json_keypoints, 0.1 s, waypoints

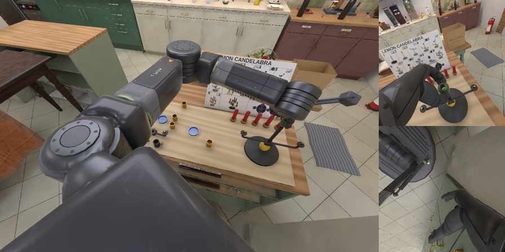R 38 -296 735, -86 -17 -48, 50 -9 -86, 96, tips 15 -12 123, 24 105 124, 6 106 125, -10 40 66, -21 39 60. L 512 17 1071, 19 -32 -93, -87 -50 0, 24, tips 15 -28 124, 24 -66 125, 7 -68 125, -10 -42 56, -22 -41 51. Base. Head 44 53. Camera 44 51 1465, 43 42 -80, 69 -72 0
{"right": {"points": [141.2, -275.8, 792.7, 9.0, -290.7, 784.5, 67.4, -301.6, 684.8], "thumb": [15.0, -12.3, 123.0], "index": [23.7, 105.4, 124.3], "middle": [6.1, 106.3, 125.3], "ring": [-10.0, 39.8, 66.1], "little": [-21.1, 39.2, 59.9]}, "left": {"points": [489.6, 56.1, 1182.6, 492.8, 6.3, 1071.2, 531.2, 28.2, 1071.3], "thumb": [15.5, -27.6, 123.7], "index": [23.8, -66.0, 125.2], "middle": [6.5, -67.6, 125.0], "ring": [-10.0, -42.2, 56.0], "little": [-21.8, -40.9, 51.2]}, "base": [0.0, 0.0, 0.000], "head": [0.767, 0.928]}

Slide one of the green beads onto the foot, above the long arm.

{"right": {"points": [140.8, -274.9, 792.9, 8.6, -290.1, 784.6, 67.1, -301.2, 685.0], "thumb": [14.9, -12.0, 123.1], "index": [23.1, 105.6, 124.3], "middle": [5.9, 106.3, 125.3], "ring": [-10.0, 39.8, 65.9], "little": [-21.6, 39.3, 60.5]}, "left": {"points": [490.0, 56.7, 1169.1, 499.5, 10.3, 1057.8, 525.3, 25.0, 1057.8], "thumb": [17.2, -45.9, 117.4], "index": [22.6, -55.3, 122.3], "middle": [6.0, -57.6, 121.9], "ring": [-10.5, -41.7, 56.0], "little": [-21.0, -40.2, 52.0]}, "base": [0.4, -0.7, -0.001], "head": [0.753, 0.923]}
